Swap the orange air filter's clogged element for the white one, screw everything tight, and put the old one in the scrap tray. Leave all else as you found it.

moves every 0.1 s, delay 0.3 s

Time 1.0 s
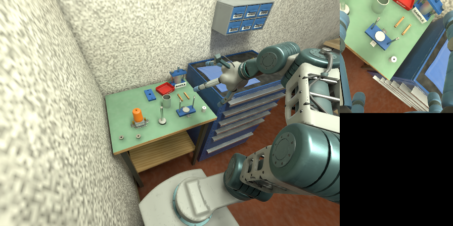C548 R549593373469574559590504543160t500407658i593500658m500593658r407500658e556553270

hold
B505500494
B519500479
B533499461
R499501503 B540498451
B538498455
B527499470
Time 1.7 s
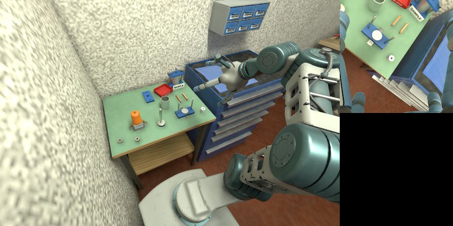C548 R549593373469574559590504543160t500407658i593500658m500593658r407500658e556553270

hold
R500499498
hold
hold
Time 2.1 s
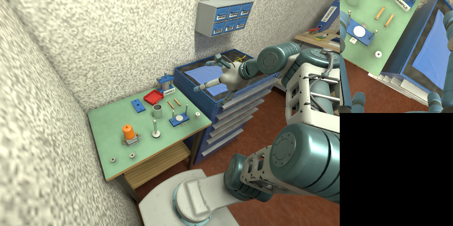C548 R549593373469574559590504543160t500407658i593500658m500593658r407500658e556553269

hold
hold
R500500500
hold
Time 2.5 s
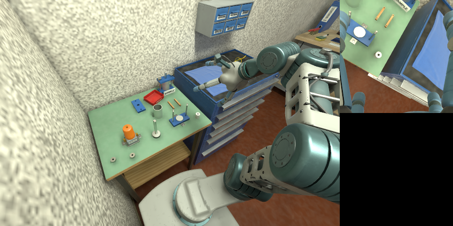C548 R549593373469574559590504543160t500407658i593500658m500593658r407500658e556553270

hold
R491503498499502501500t500502500i498500500m500498500r502500500
R480507495498503502500t500512500i488500500m500488500r512500500
R466513492497501503500
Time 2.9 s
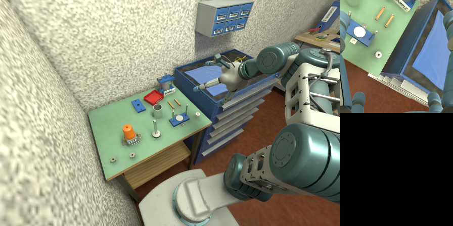C548 R549593373469574559590504543160t500407658i593500658m500593658r407500658e556553270

R456517489495498504500t500511500i489500500m500489500r511500500
R449519488494495504500t500511499i490500499m500490499r510500499
R445521487493493504500t500511500i489500500m500489500r511500500
R444521487492493503500t500511500i489500500m500489500r511500500
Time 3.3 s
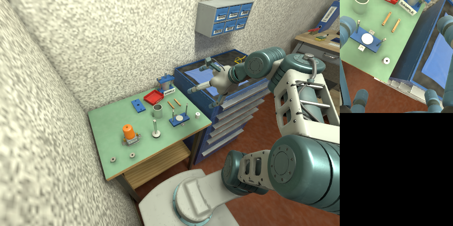C548 R535598370466576556590510542144t500419658i582500658m500582658r418500658e555556266

R445521487491492502500t500512500i489500500m500489500r511500500
R444521487490491501500t500511500i489500500m500489500r511500500
R444521487489492500500t500511500i489500500m500489500r511500500
R444521487489492498500t500512500i489500500m500489500r511500500e503494541
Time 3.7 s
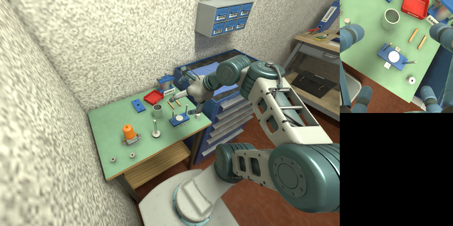C548 R512607364457580543585519549119t500432658i570500658m500570658r430500658e559559269

R444520488490492496500t500512500i489500500m500489500r511500500
R444520488491493494500t500511500i488500500m500488500r512500500
R443520487492494494500t500505500i489500500m500489500r511500500
R444520486493495493500t500503500i495500500m500495500r505500500
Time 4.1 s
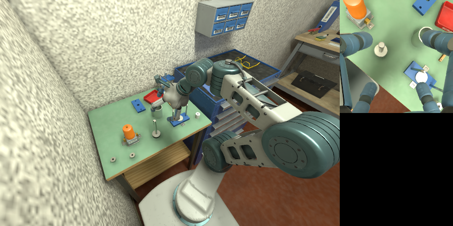C548 R488616358456587524579525556091t500447658i557500658m500557658r443500658e559557286

R448519487495497493500t500502499i498500499m500498499r502500499
R454516489497499494500t500506499i494500499m500494499r506500499
R463513491499502495500t500501500i498500500m500498500r502500500
R475509494500504496500
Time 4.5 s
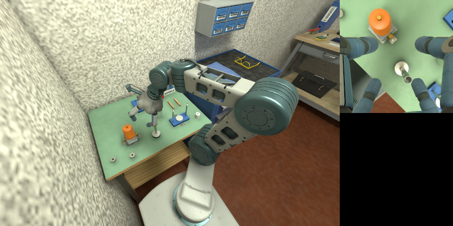C548 R464625352465593512578522558077t500453658i549500658m500549658r451500658e546553304

R484506496500504498500
R493502498501503499500
hold
hold
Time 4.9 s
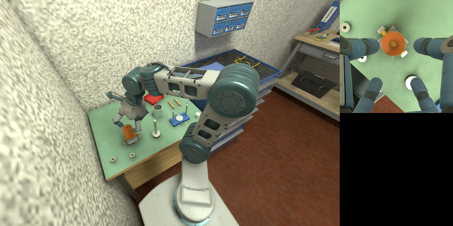C548 R453629349471595511582518555073t500454657i546500658m500546658r454500658e535552311

R500500500
R499500501499501500500
R496503501497505497500
R493506502494510493500
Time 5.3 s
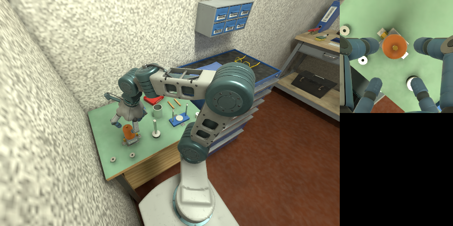C548 R452629349472595513582517554073t500454658i546500658m500546658r454500658e535552311

R488509503491517490500
R486512504490522488500
R487520504491525488500
R490527503493527489500t500505500i494500500m500495500r506500500
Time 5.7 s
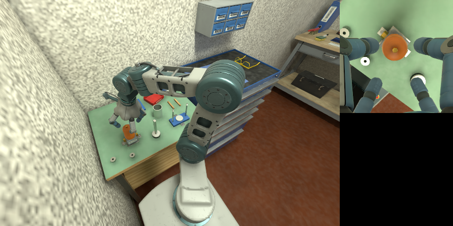C548 R449632349482598508591514540073t500454658i546500658m500546658r454500658e525551315

R494531501496524493500
R498532500498518496500t500505500m500495500
R501525500500510499500t500506499i490500498m500490498r510500498
R500517500t500505500i495500500m500495500r505500500
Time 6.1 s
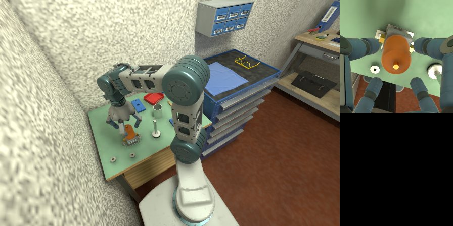C548 R446642350499600500600501503067t500457658i543500658m500543658r457500658e507552321

R500508500t500512500i488500500m500488500r512500500
R500502500t500504499i493500498m500493498r507500498
R501500500500500500500t500513495i479500492m500479492r521500492
Rt500519491i468500484m500468484r532500484
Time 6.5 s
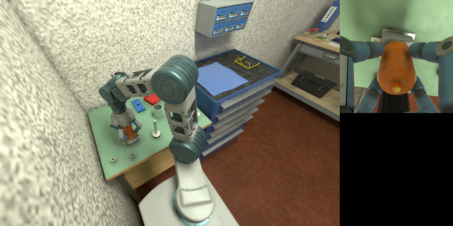C548 R445650350500600500600500494053t500464657i535500657m500536657r465500657e503552322

Rt500522489i465500481m500465481r535500481
Rt500521490m500466482
hold
Rt500520491
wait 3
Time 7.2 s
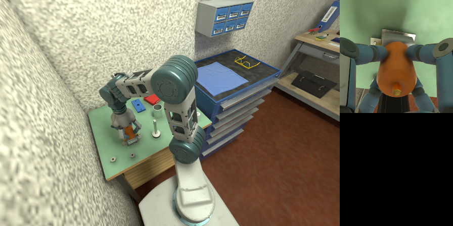C548 R446651350500600500600500494045t500469656i532500656m500532656r468500657e503552322

hold
R500498500
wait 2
R500498500500487500500
R500498500500472500500
R500498500500460501500
R500498500500451501500
R500498500500447500500
R500498500500447500500
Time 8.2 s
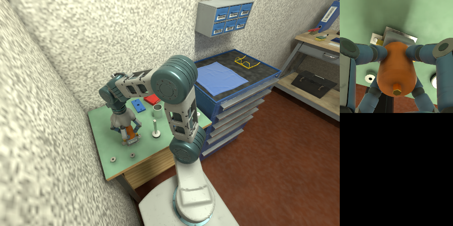C548 R446651350500600500596500528045t500469656i532500656m500532656r468500657e504553322

R501498500500447500500
R501498501500447500500e505503504
R500498501499447500500
R500498501499447501500
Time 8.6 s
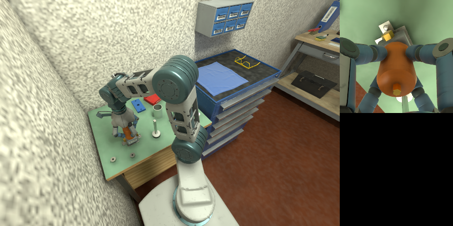C548 R446651350500600500548500588045t500469656i532500656m500532656r468500657e504553323

R500498501500447500500
R500498501500447500500
R500498501500447500500
R500498501500447500500
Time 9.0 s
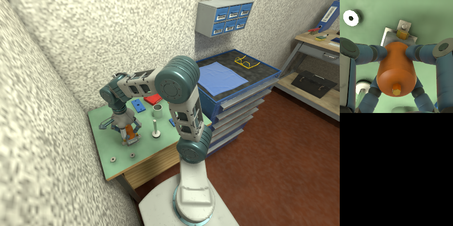C548 R446651350500600500472500596045t500469656i532500656m500532656r468500657e505554324

R500498501500447500500
R499498501500448500500
R499498501500448500500
R499498501500447500500
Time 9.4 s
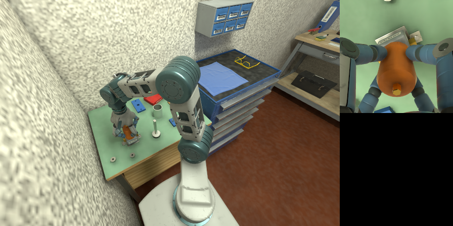C548 R446651350500600500412500548045t500469656i532500656m500532656r468500657e506554324

R499498501500447500500
R499498501500447500500
R499498501500447500500
R499498500501447500500
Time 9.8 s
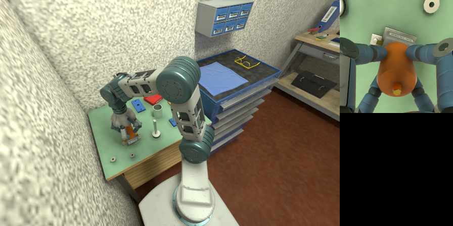C548 R446650350500600500404500472045t500469656i532500656m500532656r468500656e506554325

R499498500501447500500
R499498500500447500500
R499498500500447500500
R499498500500447501500
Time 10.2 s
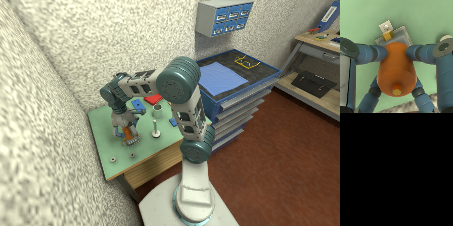C548 R446650350500600500452500412045t500469656i532500656m500532656r468500656e506555325

R499498500501447501500
R499498500501449500500t500519492m500466482
R499498500500456500500
R499498500500466500500t500515494i473500487m500473487r527500487
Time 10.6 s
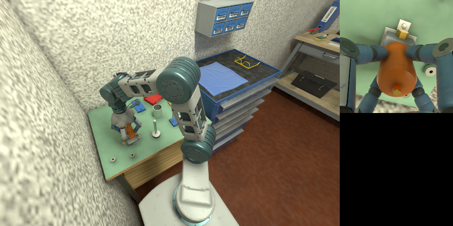C548 R446650350500600500528500404045t500469656i532500656m500532656r468500656e506555325

R500498500500481501500t500505499i490500497m500491497r509500497
Rt500499500i501500500m500501500r499500500
Rt500497500i503500500m500503500r497500500
R500499499500502500500t500497500i503500500m500503500r497500500
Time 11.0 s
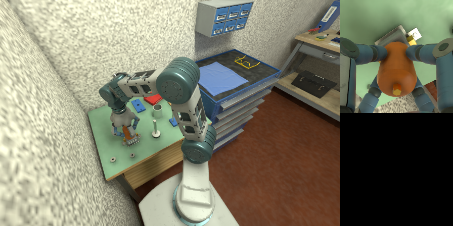C548 R446650350500600500571500430045t500469656i532500657m500533657r468500657e506555325

R500499499500504500500
R500500500500508500500t500499500
R500500500500518499500e501503501
R500500500500529499500
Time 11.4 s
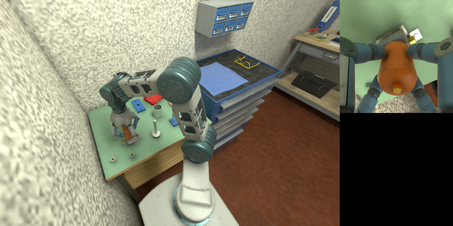C548 R445650350499600500570500428052t500465656i536500657m500536657r465500657e506555325

R501500500500541500500
R500500500500549500500t500499500i501500500m500501500r498500500
R500500500500553500500t500497501i502500500m500502500r497500500
R501500500500554500500i502500500
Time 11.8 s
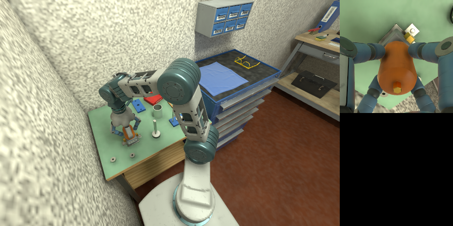C548 R445650350500600500535500406053t500465656i536500657m500537657r464500657e506556325

R500499500500554500500i502500500
R500499500500554500500t500498500
R500500500500555500500t500498500i501500500m500501500
R500500500500555500500r499500500
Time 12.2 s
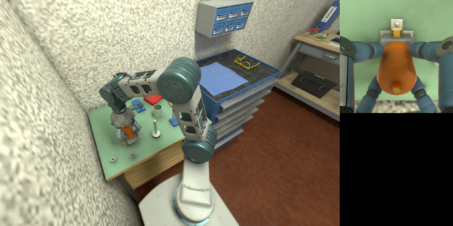C548 R445650350500600500458500409057t500462657i538500657m500538657r462500657e506555325

R500500500499554500500i501500500
R500500500499554500500
R500500500500554500500
R500500500500554500500
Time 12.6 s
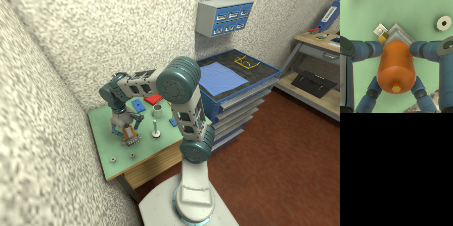C548 R446650350500600500405500468060t500461657i539500657m500539657r461500657e506554324

R500499500500554500500e501501501
R501499501500554500500
R501500500499554500500
R499500500499553500500t500505500i495500500m500495500r505500500
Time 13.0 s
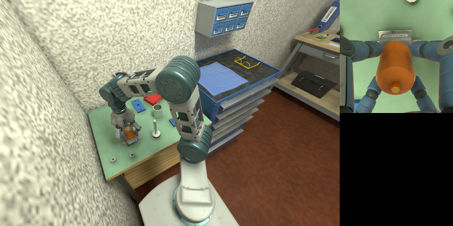C548 R446650350500600500411500546060t500461657i539500657m500539657r461500657e506554324

R499500500500545500500t500511500i489500500m500489500r511500500
R501500500500535500500
R501500500500520500500t500504499i492500498m500492498r508500498
Rt500512494i480500491m500480491r520500491
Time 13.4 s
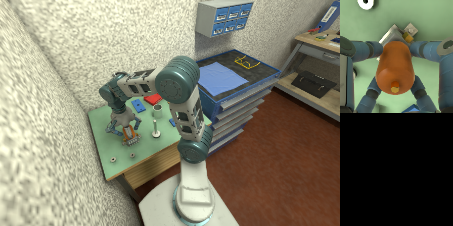C548 R446650350500600500466500594052t500465657i536500657m500536657r464500657e505554324

Rt500521489i468500482m500468482r533500482
Rt500522489i466500481m500467481r534500481
R500499500500498500500i467500482m500468482r533500482
R500499500500488500500
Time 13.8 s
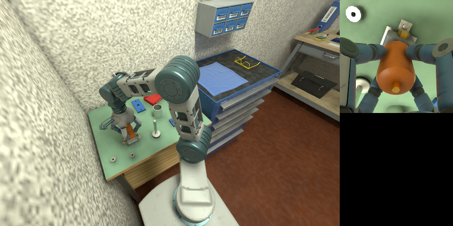C548 R446650350500600500484500599045t500467656i532500657m500532657r467500657e505554324

R500499500500475500500t500520491m500468483
R500498500500462500500
R500498500500454500500
R500499500500450500500
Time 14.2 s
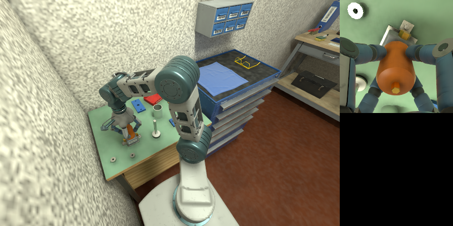C548 R446650350500600500466500594045t500468656i532500657m500531656r468500657e505554324

R500499500500449500500
R500498500500450500500
R500498500500450500500
R500499500500450500500
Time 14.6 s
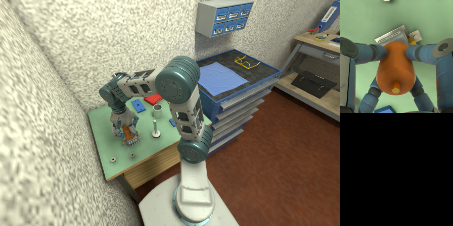C548 R446650350500600500413500549045t500468656i532500657m500531656r468500657e505554324

R500499501500450500500
R500498501500449500500
R499498500500449500500
R499499500500450500500
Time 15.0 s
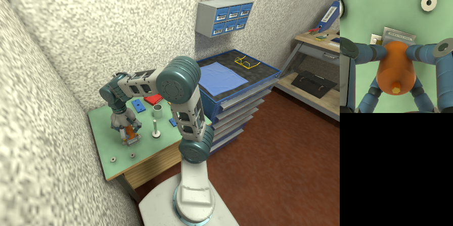C548 R446650350500600500403500477045t500468656i532500657m500531656r468500657e506554324

R499499500500450500500
R499498500500450500500e503504501
R499498501501449500500
R499499500501449501500
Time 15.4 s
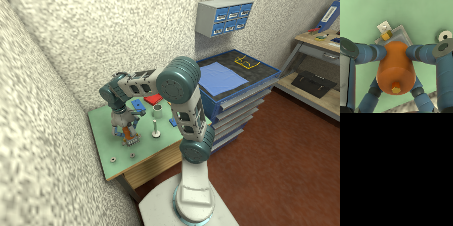C548 R446650350500600499445500417045t500468656i532500657m500531656r468500657e506555325

R499499500500450500500
R499498500500450500500
R499499500500451500500
R499499500500458501500
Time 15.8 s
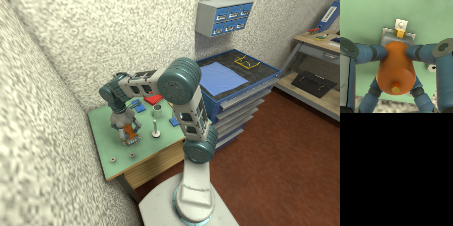C548 R446650350500600500516500401045t500468656i532500657m500531656r468500657e506555325

R499499500500467501500t500515494i475499488m500475488r525499488
R499499500500482500500t500505498i491500497m500491497r509500497
Rt500499500i501500500m500501500r499500500
R499499500t500497500i503500500m500503500r497500500
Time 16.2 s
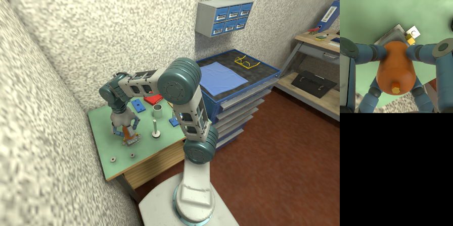C548 R446650350500600500570500429045t500468656i532500657m500532656r468500657e507556325

R499499500500502501500t500497500i503500500m500503500r497500500
R500499500500504501500
R501500500500508500500t500499500
R500500500500518499500r499500500
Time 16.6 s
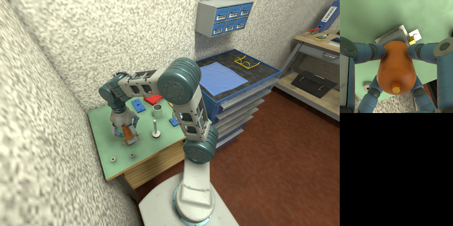C548 R445649350500600500573500432052t500465656i535500657m500535657r465500657e507556325

R500500500500528500500i502500500m500501500r498500500
R500500500500540500500t500499500m500502500
R501500499500548500500i502500500
R500500500500552500500t500498501i502500500m500502500r498500500
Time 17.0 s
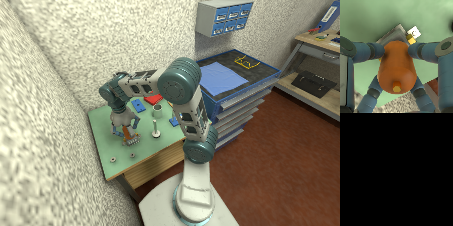C548 R446649350500600500554500416053t500464656i536500657m500536657r464500657e507555325

R500500500500553500500t500498501m500502500
R500500500500553500500t500498501
R499500500500553500500i501500500
R500500500499553500500
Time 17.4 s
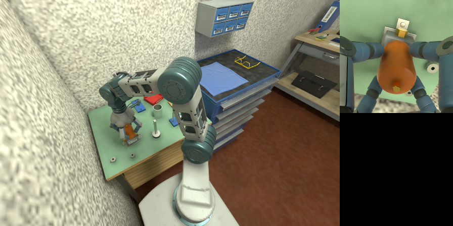C548 R446649350500600500483500402057t500462657i538500657m500538657r461500657e507555324

R500500500499553500500e500502502
R500500500500553500500
R501500500500553500500
R500500500499553500500
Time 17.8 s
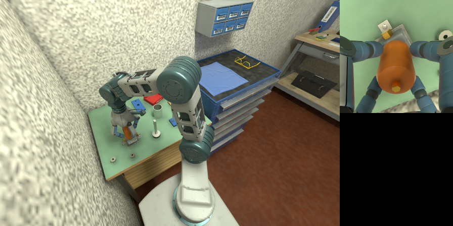C548 R446649350500600500418500443059t500461657i539500657m500539657r461500657e507554324

R500500501499553500500
R500500500500553500500
R500500500500553500500
R500500500500553500500
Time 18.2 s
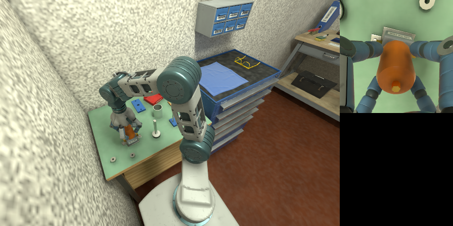C548 R446649350500600500402500518059t500461657i539500657m500539657r461500657e506554324

R500500500500552500500t500505500i495500500m500495500r505500500
R500500500500544500500t500502500i497500500m500498500r502500500
R500500500500534500500t500509497i485500496m500485496r514500496
R500500500499519500500t500504500i496500500m500496500r504500500
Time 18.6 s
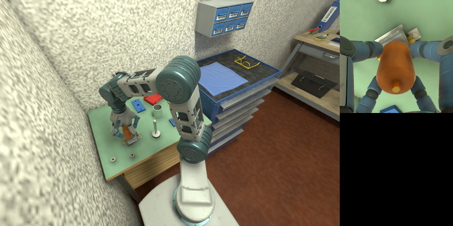C548 R446649350500600500443500582058t500462657i539500657m500539657r461500657e505554324

R500500500499507500500t500499501i497500501m500497501r499500501
R500499500500501500500t500505499i491500498m500492498r509500498
Rt500515494i477500490m500477490r524500490
Rt500524489i465500481m500466481r536500481
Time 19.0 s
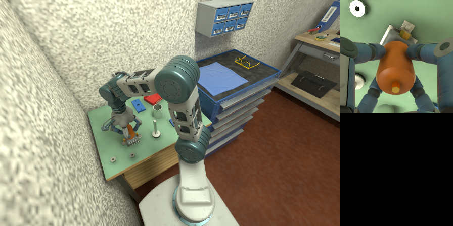C548 R446649350500600500473500596050t500465657i534500657m500534657r465500657e505553324

hold
hold
R500499500500486500500
R500499500500472500500
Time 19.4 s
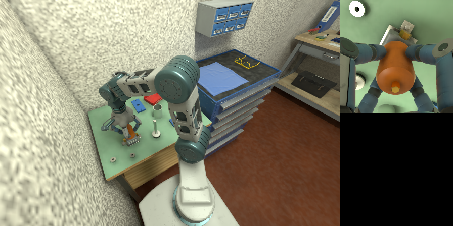C548 R446649350500600500473500596045t500467656i531500657m500531656r467500656e505553324

R500499500500459500500
R500499500500451500500
R500499500500447500500
R500499500500446500500e503503502
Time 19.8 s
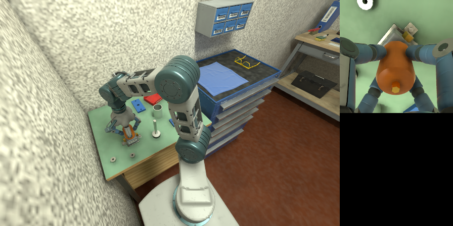C548 R446649350500600500440500580045t500467656i531500657m500531656r467500656e505554324

R500499500500446500500
R500499500500447500500
R500499500500447500500
R500499501500446500500
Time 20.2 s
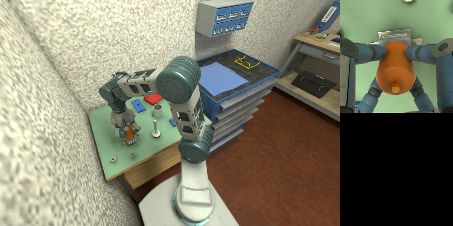C548 R445649350500600500401500514045t500467656i531500657m500531656r467500656e506554324

R500499501500446500500
R500499501500446500500
R500499501500446501500
R500499501500447501500
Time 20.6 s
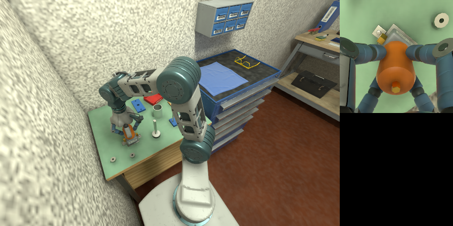C548 R446649350500600500421500439045t500467656i532500657m500531656r468500656e506555325

R499499501501447500500
R499498501501446500500
R499498501500446500500
R499497501500448501500
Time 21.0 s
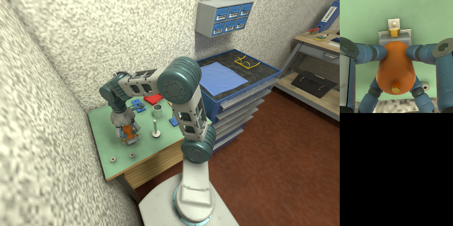C548 R446649350500600500488500401045t500468656i532500657m500532656r468500656e506555325

R499497501500455501500
R499496500500465501500
R499498500500481500500
hold
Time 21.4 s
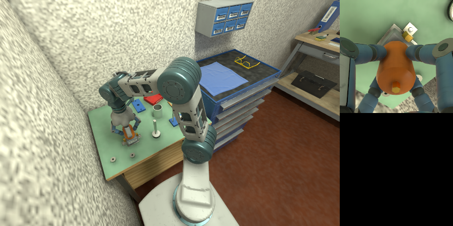C548 R446649350500600500559500419045t500468656i531500657m500531656r467500656e507555325

R500500500500499500500
hold
hold
hold
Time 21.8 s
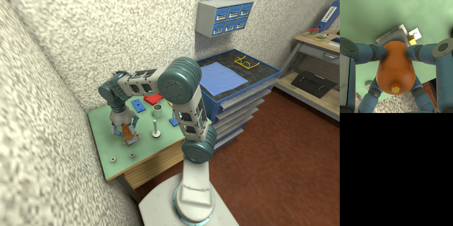C548 R445648350500600500572500431045t500467656i531500657m500531656r467500656e507555325

hold
R501489500500506500500
R500476500500512500500
R500464501500519500500
R500459502500525500500
R498467509500534500500
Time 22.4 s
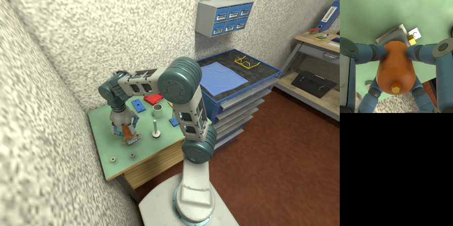C548 R446645350500600500568500427045t500467656i531500657m500531656r467500656e508554324

R497480515500540499500e495503506
R495490519500543499500t500520491i466499481
R496495520500544500500
R495497520500544500500
